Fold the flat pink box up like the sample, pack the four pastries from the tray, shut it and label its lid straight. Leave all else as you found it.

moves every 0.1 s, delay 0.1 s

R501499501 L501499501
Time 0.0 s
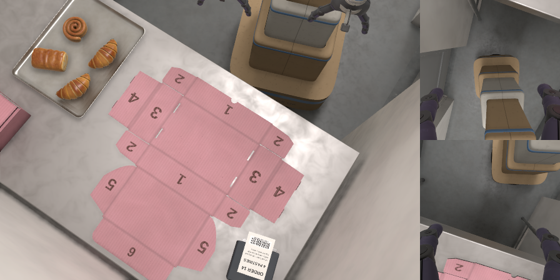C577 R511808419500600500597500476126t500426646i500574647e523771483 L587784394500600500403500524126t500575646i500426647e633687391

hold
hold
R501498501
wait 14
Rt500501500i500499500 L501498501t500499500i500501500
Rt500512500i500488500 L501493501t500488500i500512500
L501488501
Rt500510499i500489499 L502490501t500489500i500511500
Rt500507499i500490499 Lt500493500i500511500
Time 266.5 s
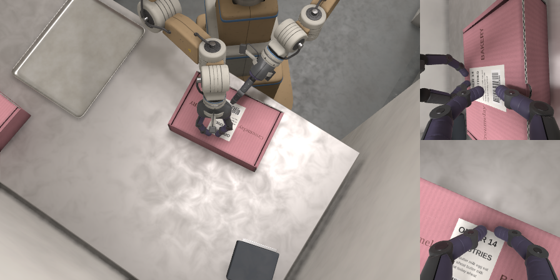C577 R503817326499594465400502510008t500488646i500513646e467774399 L519813351442562447529577557015t500516646i500484647e595781434

R498498502t500499500i500509504 L536488502507492487500
R499495502t500498501 L540487503508490486500e512499492
L521492503504495492500e520496482
Ri500504501 Le524493475
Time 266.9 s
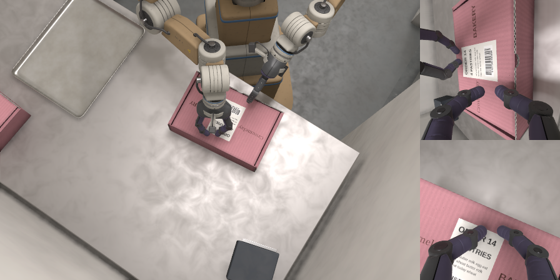C577 R502816326499594466401502510016t500487646i500520650e466774398 L531810351457573447534567566013t500515646i500485647e601781430

R499498502i500501500 Le524490473
Ri500499499 Le522489472
R501498503i500496498 L505497500t500507500i500494500e520488475
R508497511i500494497 L522490495t500519500i500482500e515493489
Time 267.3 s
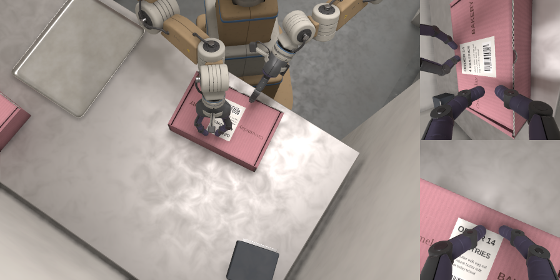C577 R502816326499594466401502510016t500487646i500519649e465774398 L532809351458574447534567566015t500516646i500484647e611776419

R515496519499499500500i500494498 L538482491t500529500i500471500e513495496
R520496525496499500500 L545479490t500535500i500464500e515493493
R520498526494499500500 L539481491t500538499i500461499e514491488
R514504519495499500500 L523488495t500529500i500467499
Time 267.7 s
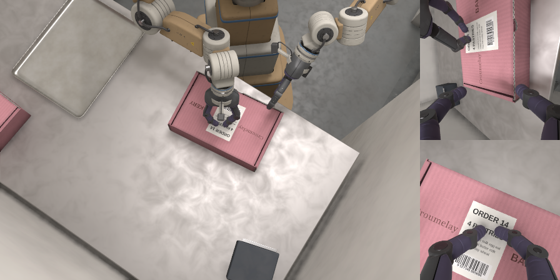C577 R510815335499592461400503508010t500487646i500513647e461774398 L549802347457573447534567566093t500556647i500447648e618774417

R508508510497499500500 Lt500516500
R503508504 Lt500507499
R501505502 Lt500504499
R500505502 Lt500502499
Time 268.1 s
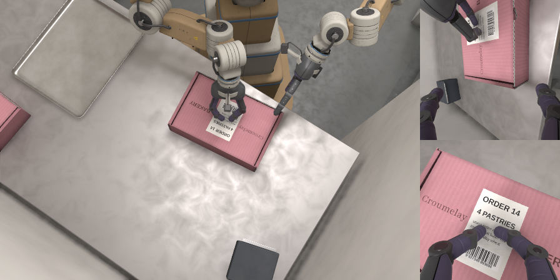C577 R512817338499591458400503508010t500487646i500513646e461774398 L551801346458574447534567566126t500574646i500426647e619773416

R500503502
R500497503500500500500
R503492507499500500500
R509490517495499500500
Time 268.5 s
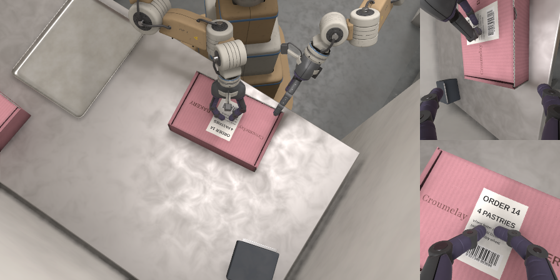C577 R513816339499590457400503507010t500487646i500513647e460774397 L551801346458574447534567566126t500574646i500426647e619773416

R511494525493498500500
R508502521495499500500
R504508512
R502508505
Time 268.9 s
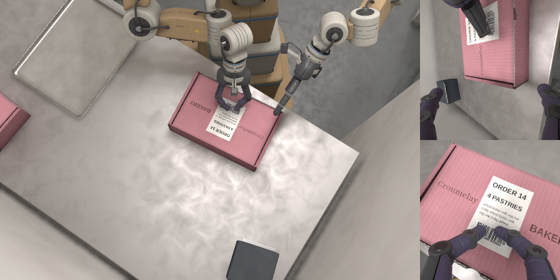C577 R516817346499587451400503506010t500487646i500513647e456771392 L551801346458574447534567566126t500574646i500426647e619773416

R500506503
hold
R499501502
R499493503 L500499500500499500500
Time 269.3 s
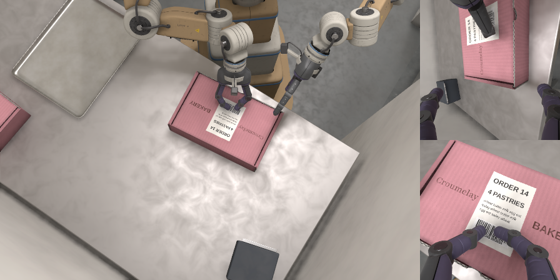C577 R516818346500587451400503506010t500486646i500512646e456771393 L551801346458574447534567566126t500574646i500426647e619773416

R495483505t500492500i500508501
R484472503t500481500i500520500
R474467501t500471500i500530500
R470466500t500465499i500536499
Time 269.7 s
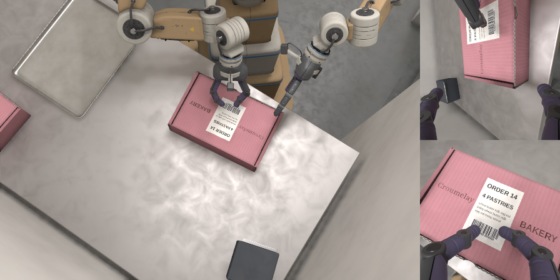C577 R511808347500587451400503506044t500469647i500529647e449766387 L551801346458574447534567566126t500574646i500426647e618773416

R472468500t500463499i500539499
R483480500t500468499i500531500
Rt500481500i500522499
R500498501t500492500
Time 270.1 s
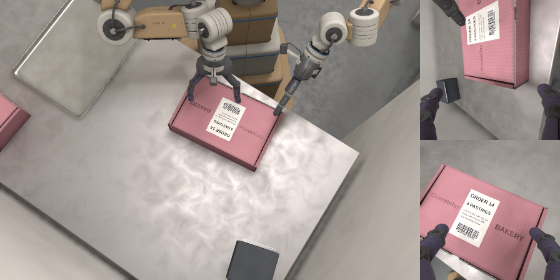C577 R503800347500587451400503506126t500427646i500570647e442762384 L551801346458574447534567566126t500574646i500426647e618773416

Rt500498500
hold
hold
L500498502
hold
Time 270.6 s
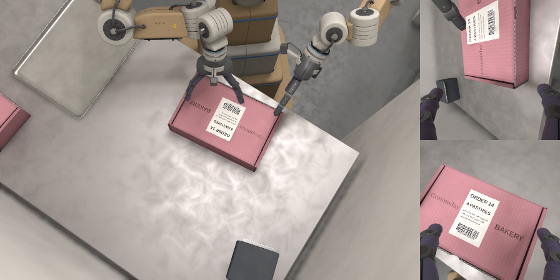C577 R503800347500587451400503506126t500425646i500574646e442762384 L551801346458574447534567566126t500574646i500426647e618773416

hold
hold
hold
hold
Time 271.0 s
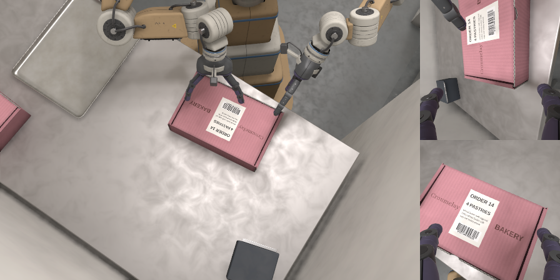C577 R503800347500587451400503506126t500425646i500574646e442762384 L551801346458574447534567566126t500574646i500426647e618773416

hold
hold
hold
hold
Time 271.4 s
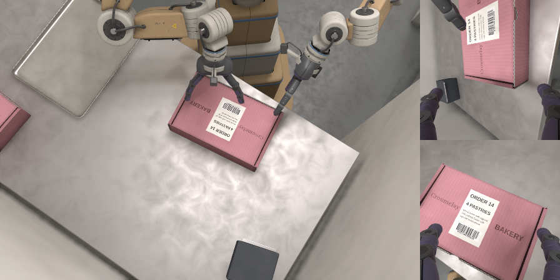C577 R503800347500587451400503506126t500425646i500574646e442762384 L551801346458574447534567566126t500574646i500426647e618773416

done
